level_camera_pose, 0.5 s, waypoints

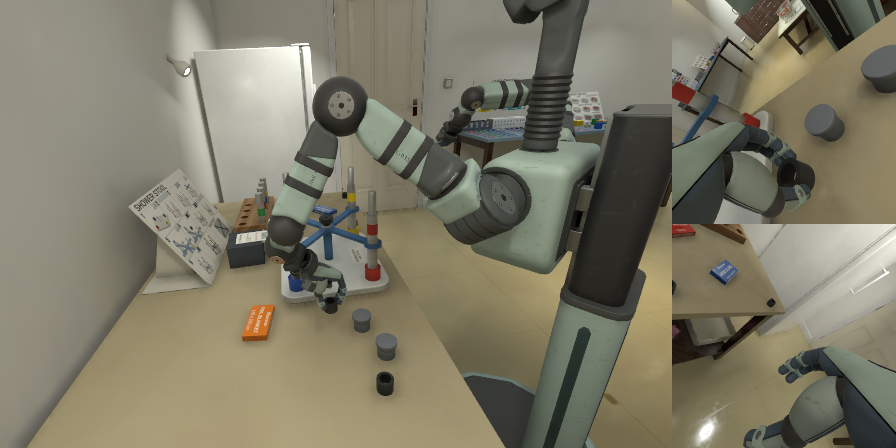R 346 298 1195, 1 100 -1, -48 1 88, 64, tips 12 0 105, 20 77 105, 5 77 106, -9 34 55. L -36 462 618, 0 100 -1, -79 0 -62, 26, tips 12 -21 104, 20 -58 105, 6 -59 105, -8 -35 48. Base. Camera 521, -2 40 92, 100 5 0
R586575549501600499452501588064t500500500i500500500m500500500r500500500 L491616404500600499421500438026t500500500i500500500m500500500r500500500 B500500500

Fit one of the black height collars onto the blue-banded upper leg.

R586572549501600499452501588065 L491613404500600499421500438011t501491497i499504499m500506498r500499499
